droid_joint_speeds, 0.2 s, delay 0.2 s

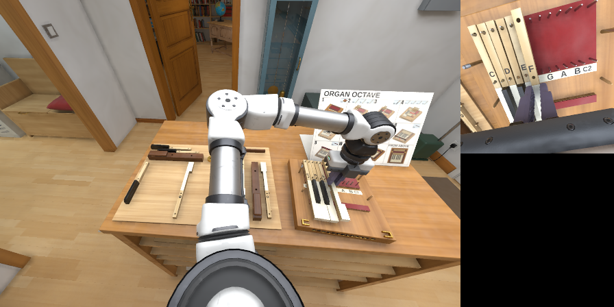R joints -12 106 93 106 75 83 -88, 606 -323 986, 0 0 -100, -9 -100 0, 11. Torso joints 666. Base. Camera 251 6 1459, 70 5 -71, 7 -100 0

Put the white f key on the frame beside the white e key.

[0.01, -0.03, 0.04, 0.01, 0.04, -0.03, -0.01, 1.00, 0.000, 0.000, 0.000, 0.00]
